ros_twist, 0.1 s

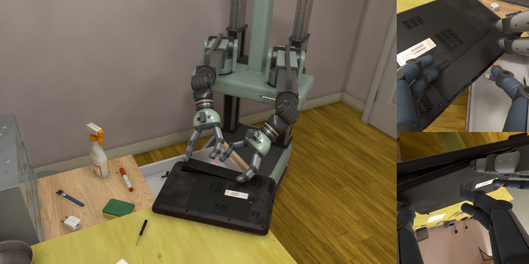R 841 157 333, 58 44 -69, -30 90 32, 72, tips 0 -85 141, 12 4 145, -12 4 145. L 829 230 297, 61 -46 -64, -53 -84 10, 83, tips 0 52 145, 12 -51 147, -12 -46 147. Camera 1652 529 1000, -74 -38 -55, -46 89 1

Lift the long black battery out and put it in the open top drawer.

right_twist: {linear: {x: 0.000, y: 0.000, z: 0.000}, angular: {x: 0.00, y: 0.00, z: 0.00}}
right_gripper: {position: 0.056}
right_thumb: {thumb_x: 0.000, thumb_y: 0.000, thumb_z: 0.000}
right_index: {index_x: 0.000, index_y: 0.000, index_z: 0.000}
right_middle: {middle_x: 0.000, middle_y: 0.000, middle_z: 0.000}
left_twist: {linear: {x: -0.002, y: -0.007, z: -0.011}, angular: {x: 0.29, y: -0.10, z: 0.07}}
left_gripper: {position: 0.068}
left_thumb: {thumb_x: 0.000, thumb_y: 0.000, thumb_z: 0.000}
left_index: {index_x: 0.000, index_y: 0.000, index_z: 0.000}
left_middle: {middle_x: 0.000, middle_y: -0.010, middle_z: 0.000}
